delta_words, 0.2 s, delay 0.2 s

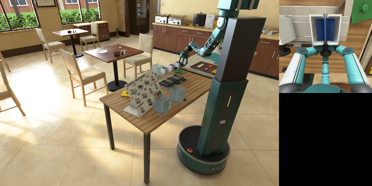R 480 687 1788, -7 99 8, 97 5 24, 16, tips 0 -16 152, 14 8 151, -15 8 152. Base. Camera 1613, -1 51 86, 100 2 0

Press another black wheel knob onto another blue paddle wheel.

R right 2 near 2 close 15t500522487i473484481m529483478 B500500500
